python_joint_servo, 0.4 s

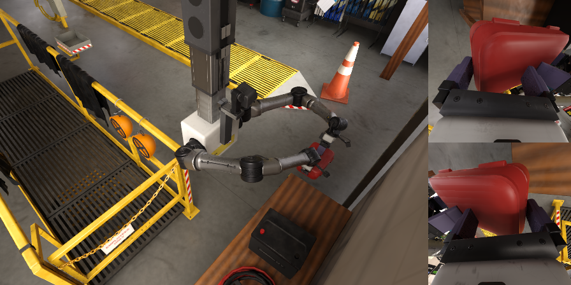R joints 113 -9 -113 67 -44 51 61, 531 219 219, 0 48 -88, 0 -88 -48, 94. L joints 97 64 -88 91 -61 85 28, 530 355 220, 1 -48 -88, 0 -88 48, 94. Torso joints 378. Base. Camera 702 -739 1363, -44 48 -76, 74 67 -1
right.servo_j([1.972, -0.152, -1.969, 1.165, -0.762, 0.894, 1.058])
right.gripper.move(0.094)
left.servo_j([1.697, 1.123, -1.533, 1.596, -1.071, 1.478, 0.494])
left.gripper.move(0.094)
torso.move(0.378)
base.move(0.000, 0.000, 0.000)

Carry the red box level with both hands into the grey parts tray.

right.servo_j([1.967, -0.154, -1.962, 1.169, -0.761, 0.871, 1.061])
left.servo_j([1.691, 1.123, -1.529, 1.602, -1.052, 1.468, 0.491])
base.move(-0.039, 0.001, -0.002)
